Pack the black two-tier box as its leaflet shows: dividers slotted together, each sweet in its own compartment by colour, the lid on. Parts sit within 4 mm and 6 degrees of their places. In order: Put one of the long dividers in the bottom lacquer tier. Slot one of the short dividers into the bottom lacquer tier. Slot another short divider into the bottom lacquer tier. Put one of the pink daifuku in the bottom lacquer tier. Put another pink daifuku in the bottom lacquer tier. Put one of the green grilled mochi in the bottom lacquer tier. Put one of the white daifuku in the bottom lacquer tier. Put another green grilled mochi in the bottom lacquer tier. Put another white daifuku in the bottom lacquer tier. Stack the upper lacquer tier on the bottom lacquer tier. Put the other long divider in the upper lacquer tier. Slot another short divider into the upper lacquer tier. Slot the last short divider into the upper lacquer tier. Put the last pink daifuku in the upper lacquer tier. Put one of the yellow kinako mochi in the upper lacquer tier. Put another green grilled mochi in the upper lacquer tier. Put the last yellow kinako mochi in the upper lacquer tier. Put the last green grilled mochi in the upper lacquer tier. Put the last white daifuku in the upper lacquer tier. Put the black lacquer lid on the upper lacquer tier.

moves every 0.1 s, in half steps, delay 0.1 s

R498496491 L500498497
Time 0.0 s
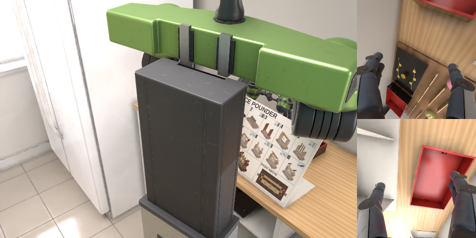C535 R611718554501600499562500578126t500425646i512574647m488574647e602636487 L593718597530588538446548431126t500575645i512426647m488426647e533673520

R499492493 L500494497
R499482490e503484500 L500482497e504480504
R499466490e501472499 L500468497e503466503
R499450490e502464496 L500450497e503450503
R499434490e501450499 L499436496e504442504
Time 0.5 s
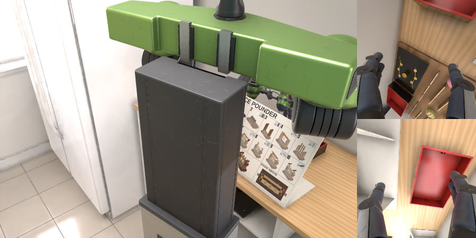C535 R611715554501600499562500578126t500425646i512574647m488574647e602634487 L594715597530588538446548431126t500575645i512426647m488426647e533671520

R499428490e501438501 L499428496e504436504
R498426489e503432503 L499430496e504434504
R498432489e501434501 L500436497e504434504
R496434490e501434501 L500436497e504434504
R498434491e501436501 L500436497e504434504
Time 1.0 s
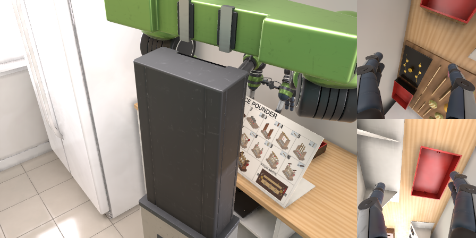C535 R611701554501600499562501578126t500425646i512574647m488574647e602621487 L593701597530588538446548431126t500575645i512426647m488426647e533657520

R499434490e501436501 L500436497e504434504
R499434490e503436500 L500436497e504434504
R498434489e501434501 L499436496e504434504
R498438489e501438499 L499440496e503434503
R498448489e501436501 L499450496e503436503
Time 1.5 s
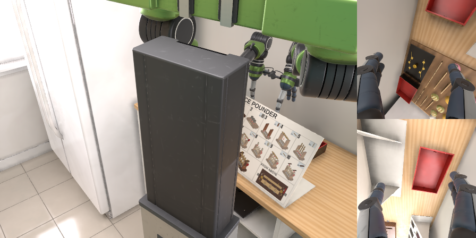C535 R611689554501600499562501578126t500425646i512574647m488574647e601608487 L593689597530588538446548431126t500575645i512426647m488426647e533644520

R499464490e501452501 L500466497e503452503
Re500470500
hold
R499492493
L500494497
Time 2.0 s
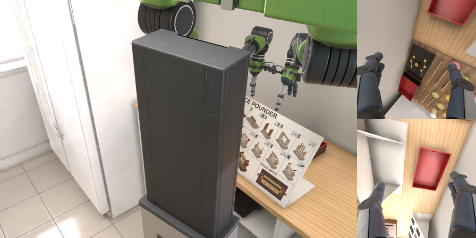C535 R611685554501600499562500578126t500425646i512574647m488574647e602603487 L593685597530588537446548431126t500575645i512426647m488426647e533639520

hold
hold
hold
R503498489503498500500t500508500i500492500m500492500 L499490496506500495500
R509502489504496499500t500512500i500488500m500488500e507506499 L499480499513500491500
R517506490504492499500t500511500i500489500m500489500e506500495 L494462505521502484500
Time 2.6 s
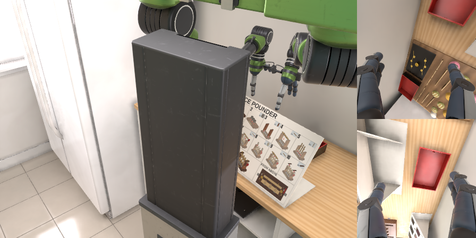C535 R612685554501600500562500579123t500429646i512569647m488569647e602604486 L593684597531587539446549432126t500575645i512426647m488426647e532641519

R523506490506488497500t500510499i500490499m500490499e510496496 L485448516528502480500
R530510489509486498500t500511500i500489500m500489500 L462444527535504479500
R536512489509484498500t500511500i500489500m500489500 L438450532541506479500
R542516486510480496500t500512500i500488500m500488500 L407460528543508482500
R549516488510478496500t500511500i500489500m500489500 L386472514542508486500
